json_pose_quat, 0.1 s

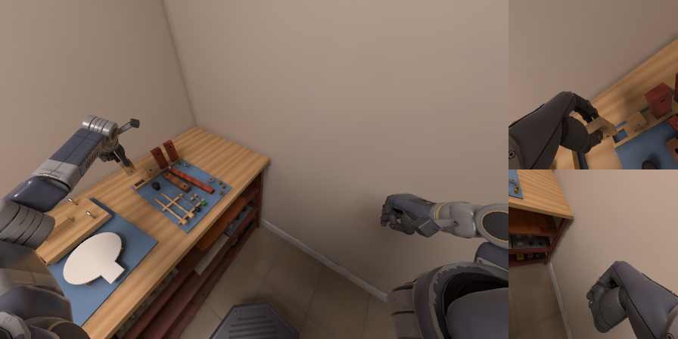R 303 -390 197, -1 0 -100, 100 1 -1, 0, tips 21 44 80, 17 48 124, 6 44 75, -10 40 66, -22 38 59. L 668 484 157, 0 0 -100, -63 -78 0, 15, tips 15 -31 124, 24 -61 125, 6 -61 126, -10 -42 56, -22 -42 51. Base. Camera 114 -7 638, 70 -6 -72, -9 -100 0
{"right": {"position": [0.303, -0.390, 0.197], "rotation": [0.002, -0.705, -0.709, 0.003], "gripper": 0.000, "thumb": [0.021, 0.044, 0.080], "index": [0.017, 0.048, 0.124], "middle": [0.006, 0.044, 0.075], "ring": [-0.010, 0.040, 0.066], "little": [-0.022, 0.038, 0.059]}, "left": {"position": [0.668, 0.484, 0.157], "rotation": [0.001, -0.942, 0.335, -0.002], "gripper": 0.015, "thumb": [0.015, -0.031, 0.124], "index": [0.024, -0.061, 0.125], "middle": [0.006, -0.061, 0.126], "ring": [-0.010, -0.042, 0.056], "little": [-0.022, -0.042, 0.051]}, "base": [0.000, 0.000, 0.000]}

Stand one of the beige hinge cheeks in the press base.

{"right": {"index": [0.017, 0.047, 0.125], "middle": [0.006, 0.044, 0.074], "ring": [-0.010, 0.040, 0.067]}, "left": {"position": [0.669, 0.483, 0.163], "rotation": [0.000, -0.942, 0.335, -0.002], "gripper": 0.000, "thumb": [0.016, -0.048, 0.119], "index": [0.023, -0.053, 0.123], "middle": [0.006, -0.053, 0.122]}}
